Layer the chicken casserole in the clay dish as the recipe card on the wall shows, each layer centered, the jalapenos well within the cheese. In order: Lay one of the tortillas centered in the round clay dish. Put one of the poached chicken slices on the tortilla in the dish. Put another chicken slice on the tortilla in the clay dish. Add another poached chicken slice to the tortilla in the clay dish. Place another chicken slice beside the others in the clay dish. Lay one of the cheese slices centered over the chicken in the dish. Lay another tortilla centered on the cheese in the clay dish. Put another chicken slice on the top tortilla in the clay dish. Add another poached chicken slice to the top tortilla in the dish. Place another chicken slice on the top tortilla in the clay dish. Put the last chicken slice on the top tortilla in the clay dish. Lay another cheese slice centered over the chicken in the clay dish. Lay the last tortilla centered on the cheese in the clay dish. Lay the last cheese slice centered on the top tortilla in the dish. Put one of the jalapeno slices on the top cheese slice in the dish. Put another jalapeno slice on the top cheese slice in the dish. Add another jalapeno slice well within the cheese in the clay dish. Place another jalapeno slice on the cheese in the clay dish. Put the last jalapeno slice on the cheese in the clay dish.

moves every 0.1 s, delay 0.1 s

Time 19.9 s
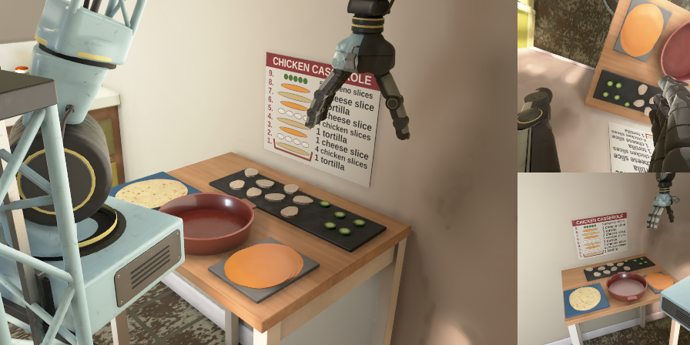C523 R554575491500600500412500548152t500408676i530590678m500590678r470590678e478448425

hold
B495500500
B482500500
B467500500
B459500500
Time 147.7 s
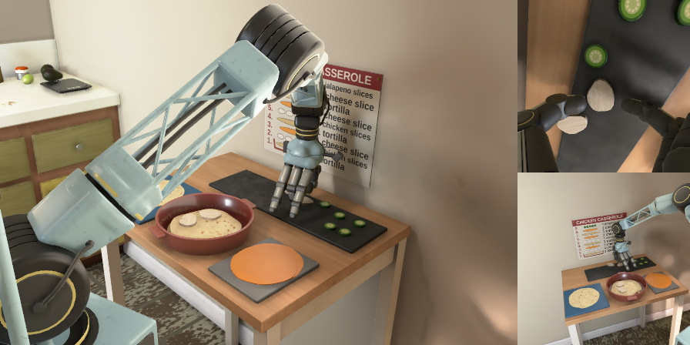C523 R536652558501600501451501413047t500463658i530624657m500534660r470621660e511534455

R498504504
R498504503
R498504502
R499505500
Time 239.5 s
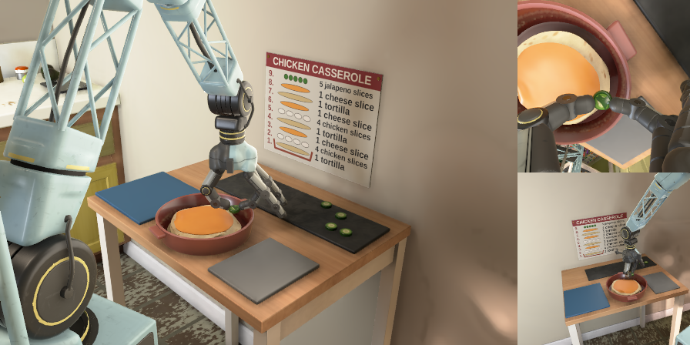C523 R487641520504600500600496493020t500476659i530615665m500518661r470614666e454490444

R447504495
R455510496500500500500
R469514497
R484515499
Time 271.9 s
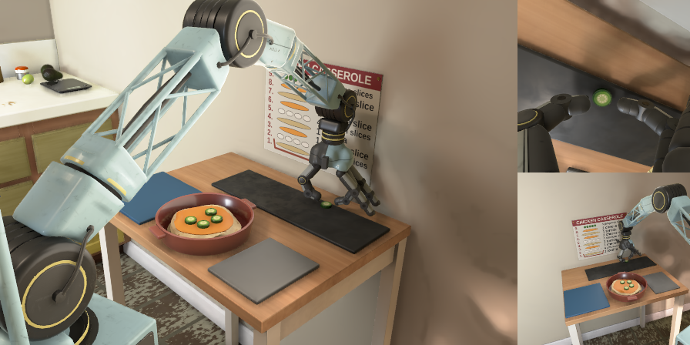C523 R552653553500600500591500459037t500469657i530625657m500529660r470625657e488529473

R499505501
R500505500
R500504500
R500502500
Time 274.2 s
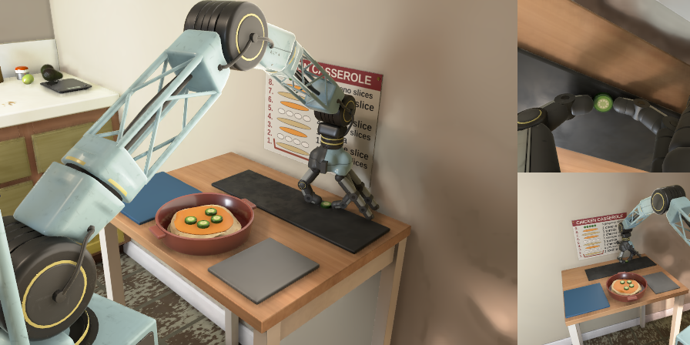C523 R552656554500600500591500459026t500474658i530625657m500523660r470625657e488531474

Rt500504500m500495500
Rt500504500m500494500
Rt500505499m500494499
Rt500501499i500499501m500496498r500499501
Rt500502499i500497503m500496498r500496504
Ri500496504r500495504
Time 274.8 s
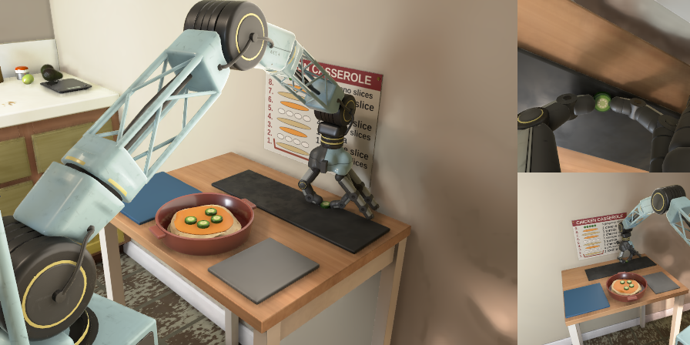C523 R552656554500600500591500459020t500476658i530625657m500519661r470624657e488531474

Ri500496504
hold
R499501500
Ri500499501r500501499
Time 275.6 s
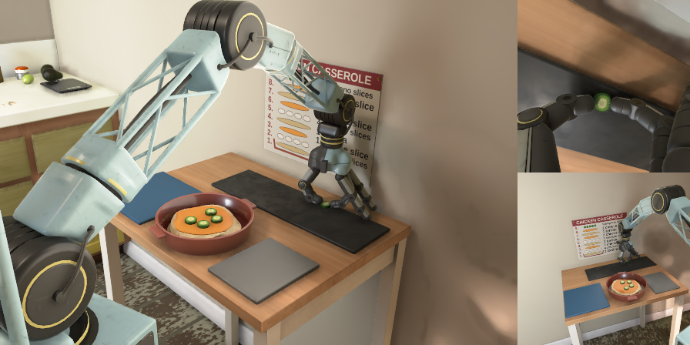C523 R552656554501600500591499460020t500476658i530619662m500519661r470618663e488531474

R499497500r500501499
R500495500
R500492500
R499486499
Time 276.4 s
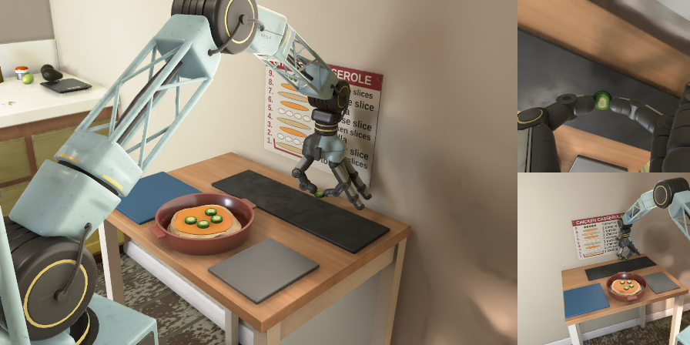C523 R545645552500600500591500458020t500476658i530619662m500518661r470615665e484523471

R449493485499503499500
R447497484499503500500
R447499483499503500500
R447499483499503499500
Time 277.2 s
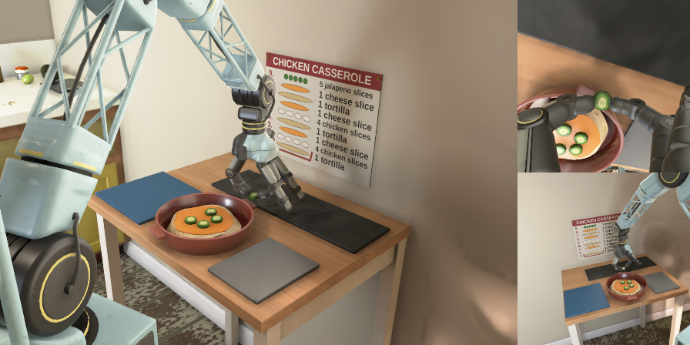C523 R500641538503600499586497450019t500476658i530619662m500518661r470615665e456500460

R447499483498503500500
R447500484498503500500
R450503485499503500500e479490489
R458508487499502500500e485494494
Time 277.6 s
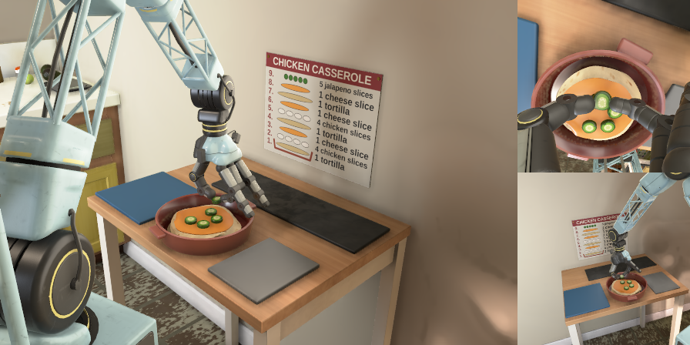C523 R476641531504600498584495446019t500476658i530619662m500518661r470615665e443493454

R470513491499501500500
R483516495
R493513498r500505496
R499506499t500500499i500502498m500501499r500508493
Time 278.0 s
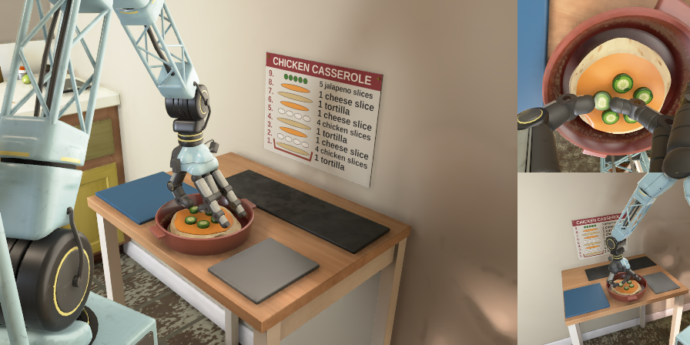C523 R465647527505600497583495445019t500476658i530619662m500518661r470615665e438492454

Rt500497499i500505496m500506499r500509492
R500500500500501500500t500496499m500507499r500509492
Rm500506500r500507494
Rt500498500i500505496r500503497
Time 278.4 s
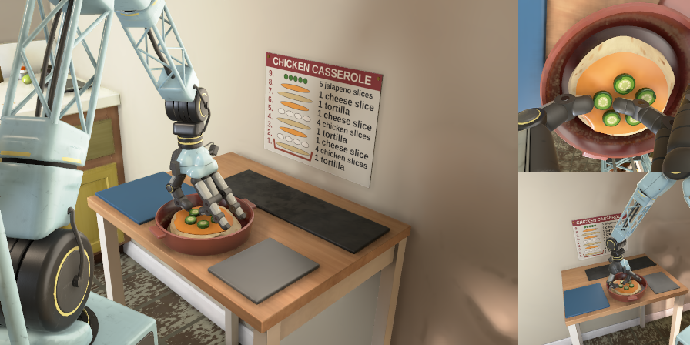C523 R465648527504600497583495444027t500473658i530621660m500524660r470620661e438493455

Rr500505496
hold
Ri500501499
hold
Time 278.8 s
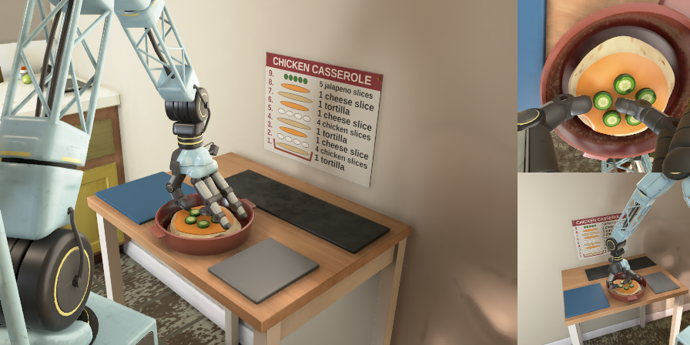C523 R465648527504600497583495444031t500472658i530625657m500526660r470623659e438493455

hold
R500494500
R500486499t500498500m500502500
R499475498501500501500t500495500m500505500
R497467496t500492500m500509500
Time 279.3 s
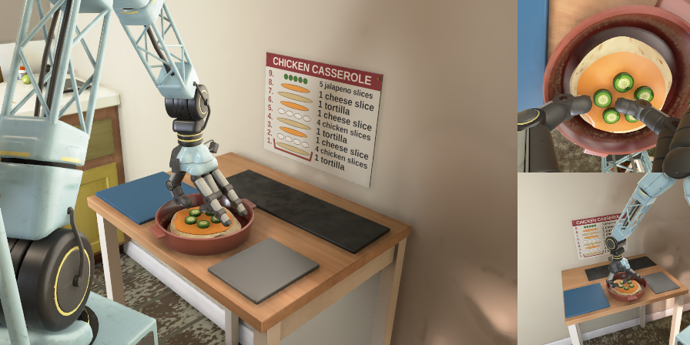C523 R465645527504600497583495444031t500471658i530625657m500526660r470624658e437491453

R493461493501499501500t500489506m500511506
R488459489501499502500t500488511m500511511
R485458484t500488515m500510514
R483459482500500501500t500488513m500510512
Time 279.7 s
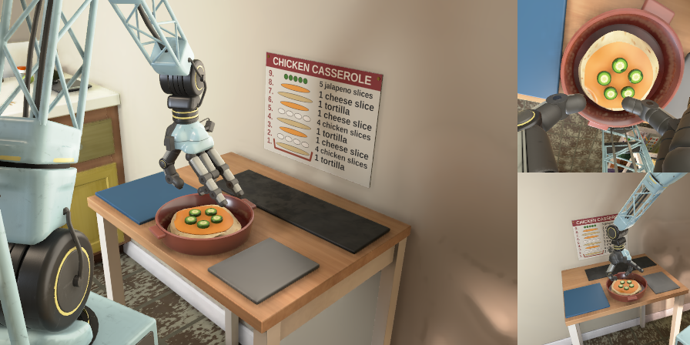C523 R462629524502600499583498444054t500461663i530625657m500538666r470624658e435484440

R482462483500500502500t500489508m500510507
R484467484500500502500t500489503m500511503
R489476488t500489501m500511501
R493485493t500491500m500509501
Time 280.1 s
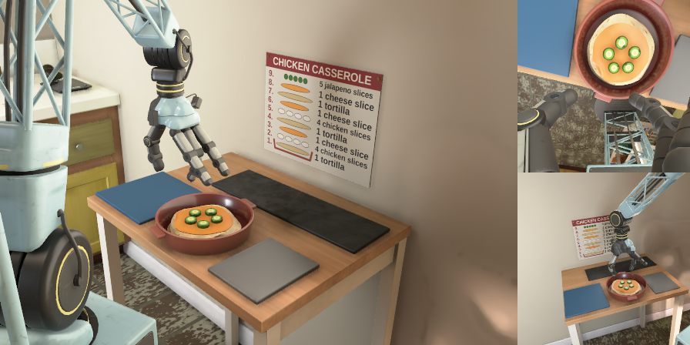C523 R454612517501600500583500444082t500446676i530625657m500551678r470624658e431478423

R497494498
Rm500502500
hold
hold
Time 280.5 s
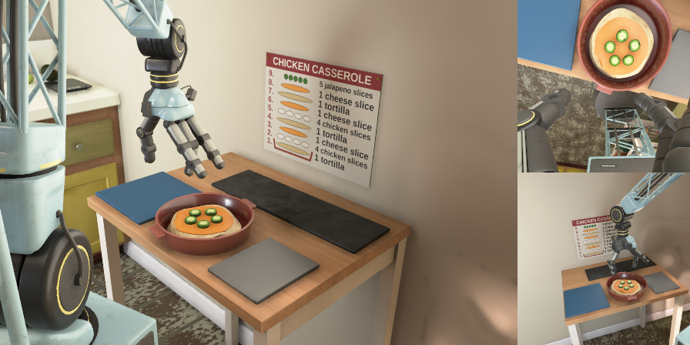C523 R452608515500600500583500444099t500437676i530625657m500560679r470624658e430477419

hold
hold
hold
hold
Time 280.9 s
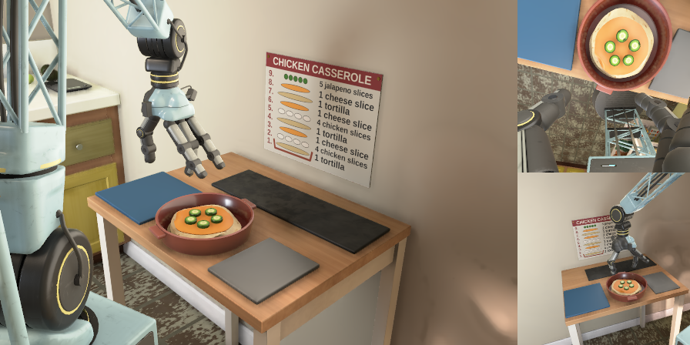C523 R452608515500600500583500444099t500437676i530625657m500560678r470624658e431477419

hold
hold
hold
hold
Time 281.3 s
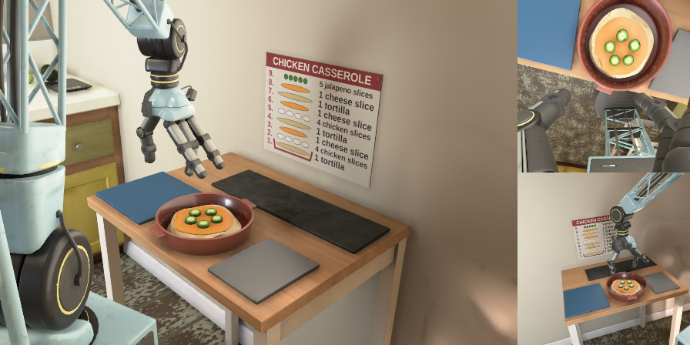C523 R452608515500600500583500444099t500437676i530625657m500560678r470624658e431477419

done
